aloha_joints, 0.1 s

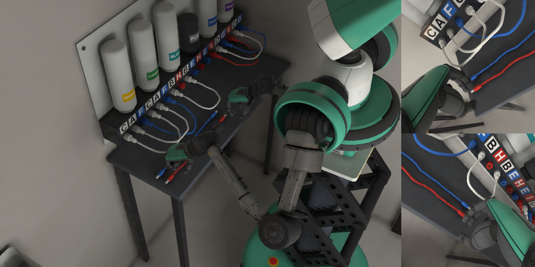R joints 7 5 -45 124 -25 -97 35, 371 -17 77, 2 -12 -99, 100 0 2, 23, tips 15 28 124, 24 66 125, 7 66 125, -10 40 66, -21 40 59. L joints -14 41 6 132 24 -74 21, 399 313 81, 1 10 -100, -100 -1 -1, 23, tips 15 -28 124, 24 -66 126, 6 -66 125, -10 -40 66, -21 -39 60. Torso joints 294. Base. Camera -204 1028 1241, 40 -56 -73, -83 -55 -3
[-0.243, 0.711, 0.112, 2.300, 0.421, -1.299, 0.368, 0.24, 0.015, -0.028, 0.124, 0.024, -0.066, 0.126, 0.006, -0.066, 0.125, -0.010, -0.040, 0.066, -0.021, -0.039, 0.060, 0.119, 0.088, -0.785, 2.157, -0.444, -1.691, 0.614, 0.24, 0.015, 0.028, 0.124, 0.024, 0.066, 0.125, 0.007, 0.066, 0.125, -0.010, 0.040, 0.066, -0.021, 0.040, 0.059, 0.294, 0.000, 0.000, 0.000]

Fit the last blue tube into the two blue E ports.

[-0.163, 0.682, 0.009, 2.163, 0.365, -1.217, 0.358, 0.24, 0.015, -0.028, 0.124, 0.024, -0.066, 0.125, 0.006, -0.066, 0.125, -0.010, -0.040, 0.066, -0.021, -0.040, 0.059, 0.240, 0.157, -0.791, 1.999, -0.308, -1.591, 0.711, 0.24, 0.015, 0.028, 0.125, 0.024, 0.066, 0.125, 0.007, 0.067, 0.126, -0.010, 0.040, 0.066, -0.021, 0.040, 0.059, 0.294, 0.000, 0.000, 0.000]
